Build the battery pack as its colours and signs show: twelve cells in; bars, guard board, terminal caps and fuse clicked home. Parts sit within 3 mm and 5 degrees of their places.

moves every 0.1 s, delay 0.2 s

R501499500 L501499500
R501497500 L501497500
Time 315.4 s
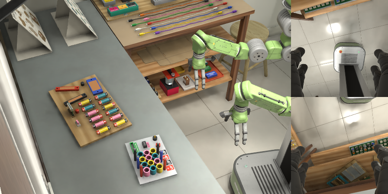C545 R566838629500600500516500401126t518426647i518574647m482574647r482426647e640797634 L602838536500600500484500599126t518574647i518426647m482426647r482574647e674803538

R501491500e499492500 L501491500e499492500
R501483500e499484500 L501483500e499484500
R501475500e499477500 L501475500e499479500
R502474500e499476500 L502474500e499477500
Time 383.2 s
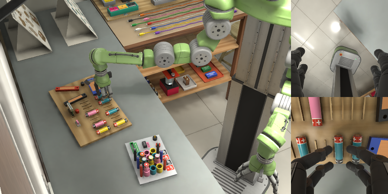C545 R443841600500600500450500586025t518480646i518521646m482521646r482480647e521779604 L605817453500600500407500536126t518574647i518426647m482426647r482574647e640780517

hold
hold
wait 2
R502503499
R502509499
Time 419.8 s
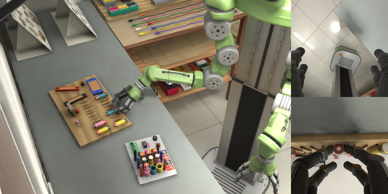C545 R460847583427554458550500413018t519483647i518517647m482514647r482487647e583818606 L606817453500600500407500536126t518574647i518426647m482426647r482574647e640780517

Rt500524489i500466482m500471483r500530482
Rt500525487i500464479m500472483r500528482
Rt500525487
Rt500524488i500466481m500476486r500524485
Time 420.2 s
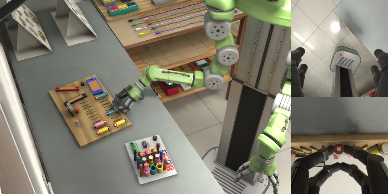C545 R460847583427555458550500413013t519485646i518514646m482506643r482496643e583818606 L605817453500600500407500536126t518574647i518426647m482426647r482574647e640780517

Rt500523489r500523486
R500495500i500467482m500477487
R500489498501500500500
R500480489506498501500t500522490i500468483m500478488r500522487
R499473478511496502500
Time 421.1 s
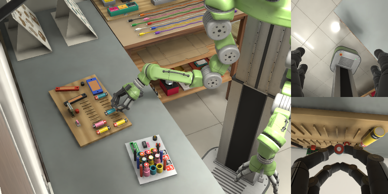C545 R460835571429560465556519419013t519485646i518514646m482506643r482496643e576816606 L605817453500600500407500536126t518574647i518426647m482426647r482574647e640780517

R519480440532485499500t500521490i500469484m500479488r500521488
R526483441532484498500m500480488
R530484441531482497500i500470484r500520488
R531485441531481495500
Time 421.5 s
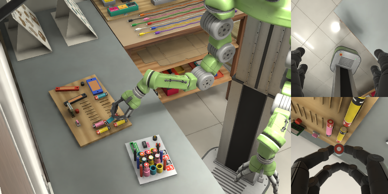C545 R465826546433572482568550447013t519485646i518514646m482506643r482496643e564811596 L605817452500600500407500536126t518574647i518426647m482426647r482574647e640780517

R531485441531480493500
R531486440531479492500
R530486441530479491500e485467441
R531486442529478489500e489462439
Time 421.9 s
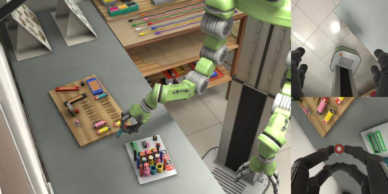C545 R478821521441581500580559494013t519485646i518514646m482506643r482496643e556801575 L605817453500600500407500536126t518574647i518426647m482426647r482574647e640780517

R533488447529477487500e493459442
R537490453528476486500e499456446
R541495462527476485500e504457455 Le499501499
R542499470524477485500
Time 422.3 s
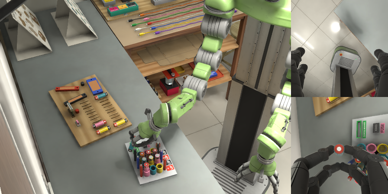C545 R492816498451585519582538543013t519485646i518514646m482506643r482496643e554784550 L605817452500600500407500536126t518574647i518426647m482426647r482574647e640780517

R534501481518482488500
R523501489512488491500
R511500496506494495500
hold
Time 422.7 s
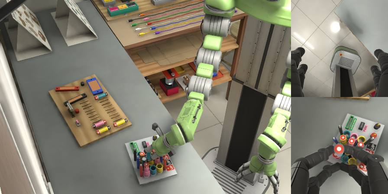C545 R507816487459585534569505572013t519485646i518514646m482506643r482496643e557771538 L606817452500600500407500536126t518574647i518426647m482426647r482574647e640780517

hold
hold
hold
hold
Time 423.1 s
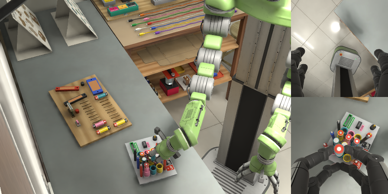C545 R509816486460585535567500575013t519485646i518514646m482506643r482496643e557770537 L606817452500600500407500536126t518574647i518426647m482426647r482574647e640780517

hold
R500499503
hold
hold
hold
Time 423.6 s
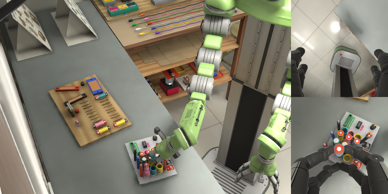C545 R509816486460585535567500575013t519485646i518514646m482506643r482496643e557771538 L606817452500600500407500536126t518574647i518426647m482426647r482574647e640780517

R500503501501502500500
R500509501501503500500
R500518501501503500500
R500526502501503500500
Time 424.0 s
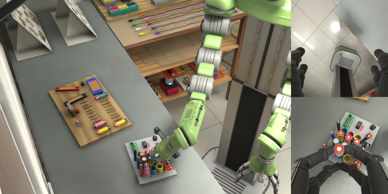C545 R509817486461584537568500573013t519485646i518514646m482506643r482496643e556770537 L606817452500600500407500536126t518574647i518426647m482426647r482574647e640780517

R500527502
R500523502
R501519502
R501516502
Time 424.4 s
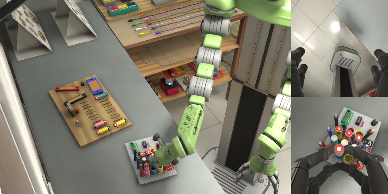C545 R509828486462584539570499571013t519485646i518514646m482506643r482496643e556771535 L606817452500600500407500536126t518574647i518426647m482426647r482574647e640780517

R501511502
R500507502
R500504502
hold
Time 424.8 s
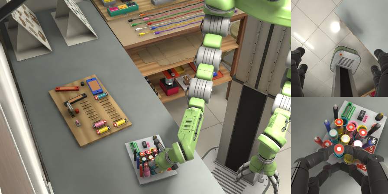C545 R509834486462584539570499571013t519485646i518514646m482506643r482496643e556773535 L606817452500600500407500536126t518574647i518426647m482426647r482574647e640780517

hold
hold
hold
hold
R501498503
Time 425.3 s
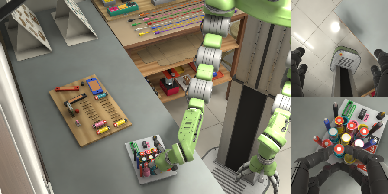C545 R509835486462584539570499571013t519485646i518514646m482506643r482496643e556773535 L606817452500600500407500536126t518574647i518426647m482426647r482574647e640780517

hold
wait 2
R500500502t500516493i500476489m500484492r500516491
Rt500506498i500491497m500494498r500506498
Rt500499500i500501500m500501500r500499500
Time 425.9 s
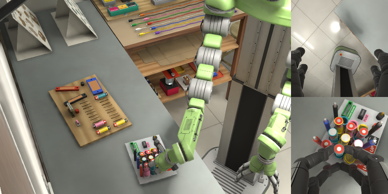C545 R509835486462584539570499571013t519485646i518514646m482506643r482496643e556773535 L606817452500600500407500536126t518574647i518426647m482426647r482574647e640780517

Rt500499500i500501500r500499500
Rt500499500i500502500m500501500r500499500
Rt500498500i500502500m500502500r500498500
Rt500495499i500504499m500507500r500493500
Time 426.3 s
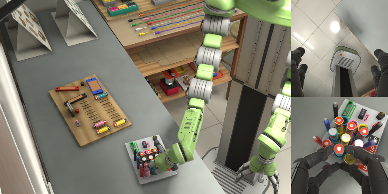C545 R509835486462584539570499571018t519483647i518517647m482508644r482494644e556773535 L606817452500600500407500536126t518574647i518426647m482426647r482574647e640780517

Rm500509501r500489501
R501495502t500498500m500509502r500489502
R500489503499501500500i500501500m500507502r500492502
R497481506498502499500
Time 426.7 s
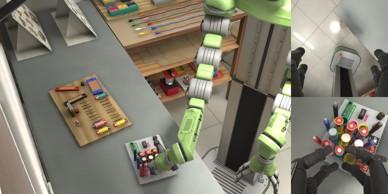C545 R509835486462584539570499571026t519478646i518520646m482515645r482486645e556773535 L606817452500600500407500536126t518574647i518426647m482426647r482574647e640780517

R492477511495505499500m500503501r500497501
R482482522489513497500
R472490535482521495500
R463496544477527495500
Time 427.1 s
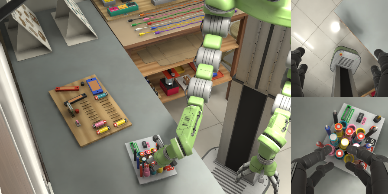C545 R507827488465587536574502567026t519479647i518521646m482520646r482480646e553775541 L606817452500600500407500536126t518574647i518426647m482426647r482574647e640780517

R459501549474531496500
R458504551473533498500e482528552
R460506550473533499500
R461507549472534501500
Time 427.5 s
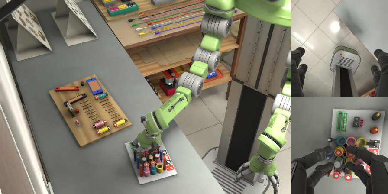C545 R491827505482597514595514530026t519479647i518521646m482520647r482479647e545785562 L605817452500600500407500536126t518574647i518426647m482426647r482574647e640780517

R461507548472534503500
R462509548473534505500
R464510546475533506500
R465512545476532508500
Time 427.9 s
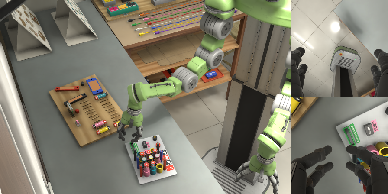C545 R474830525479596483595516475026t519479647i518521646m482520647r482479647e545797583 L605817453500600500407500536126t518574647i518426647m482426647r482574647e640780517

R467512542477530509500
R470512539479529510500
R473512535481527511500
R480509526486520509500
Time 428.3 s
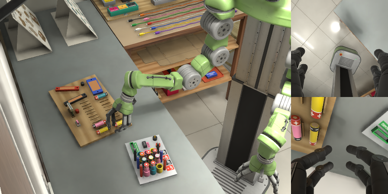C545 R459834543457583465572508431026t519479647i518521646m482520647r482479647e554807596 L605817453500600500407500536126t518574647i518426647m482426647r482574647e640780517

R487506517491513507500
R494503507496507504500
hold
hold
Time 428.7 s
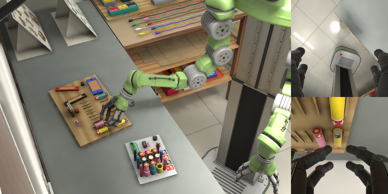C545 R450837552440571464551500414026t519479647i518521646m482520647r482479647e559811600 L605817453500600500407500536126t518574647i518426647m482426647r482574647e640780517

hold
R501499501
hold
R501500500
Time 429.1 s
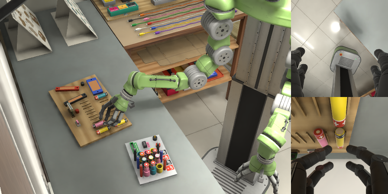C545 R450838552439571465550500413026t519479647i518521646m482520647r482479647e559811600 L605817453500600500407500536126t518574647i518426647m482426647r482574647e640780517

R501500499
hold
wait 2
R501502501
R501506501
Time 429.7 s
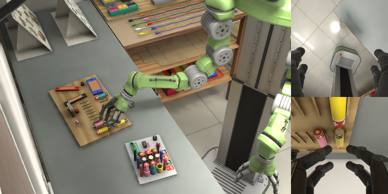C545 R450838552439571465550500413026t519479647i518521646m482520647r482479647e559811600 L605817453500600500407500536126t518574647i518426647m482426647r482574647e640780517

R501512501
R501516500
R501516500499500500500
R501513500
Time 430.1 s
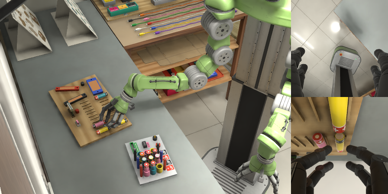C545 R450843552439571465550500413026t519479647i518521646m482520647r482479647e560812600 L605817453500600500407500536126t518574647i518426647m482426647r482574647e640780517

R501509501
R501504501t500503500i500498500m500497500r500503500
R501502501t500509500i500493500m500495500r500505500
Rt500505500i500490500
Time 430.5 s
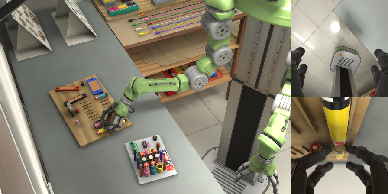C545 R450847552439571464550500414025t519479647i518520646m482520647r482480647e560812600 L605817453500600500407500536126t518574647i518426647m482426647r482574647e640780517

Rt500505500i500496500m500495500r500505500
Rt500500499i500501500m500495500r500505500
Rm500495500r500505500
Rt500511496i500485494m500488495r500512495
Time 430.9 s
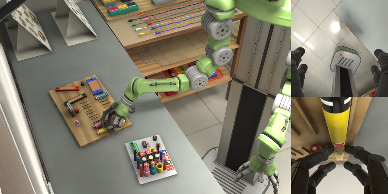C545 R450847552439571464550500414017t519484647i518517647m482514647r482486647e561812600 L606817453500600500407500536126t518574647i518426647m482426647r482574647e640780517

Rt500520492i500471487m500477488r500523488
Rt500523489i500465482m500473483r500527483
Rt500522489i500464481
Ri500465482m500479487r500521487
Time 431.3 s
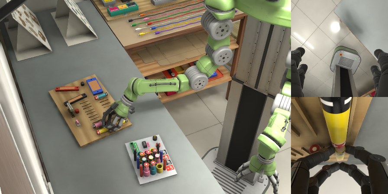C545 R450847552439571464550500414013t519487646i518516646m482505643r482495643e561812600 L605817452500600500407500536126t518574647i518426647m482426647r482574647e640780517

Ri500467483
R501495501t500521489
R502488500499501499500
R508476495497504493500t500520490m500481489r500519489
R515467489494507485500
R525462481490512474500
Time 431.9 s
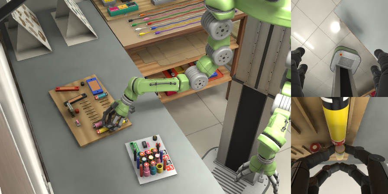C545 R451844552440571464549498413013t519487646i518516646m482505643r482495643e560811600 L605817453500600500407500536126t518574647i518426647m482426647r482574647e640780517

R534463475487517465500
R539467471487520460500
R541472470489521457500
R542475469493520456500
